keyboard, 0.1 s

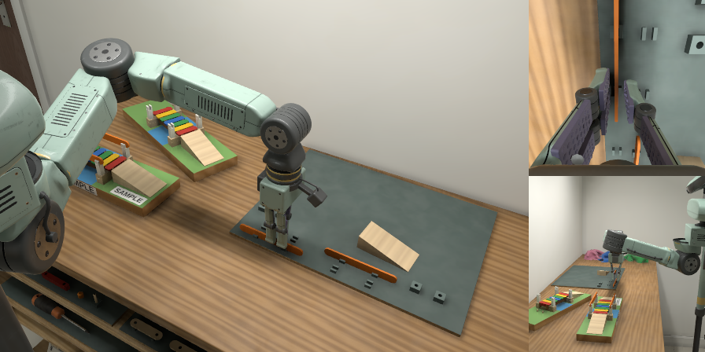R 46 649 682, 0 100 0, 52 0 86, 15. Base. Camera 693, 1 60 80, 100 -2 0

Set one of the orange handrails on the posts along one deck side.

> f3 x6
